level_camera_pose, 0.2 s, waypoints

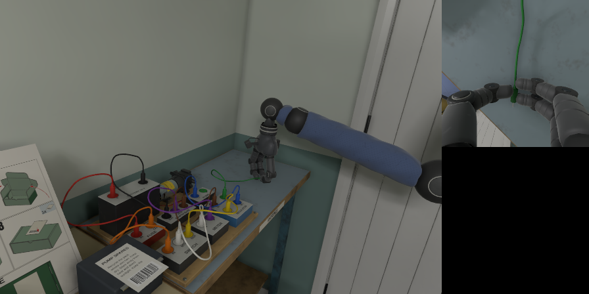R 186 460 996, -1 100 1, -33 -1 94, 3, tips 0 -15 158, 15 9 160, -15 12 159. Base. Camera 1304, 3 33 94, 100 -8 0
R547615499499600501467499594003t500500500i500500500m500500500 B500500500

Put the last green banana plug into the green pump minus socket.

R542604496494600504483495598000t500506497i500495497m500495498
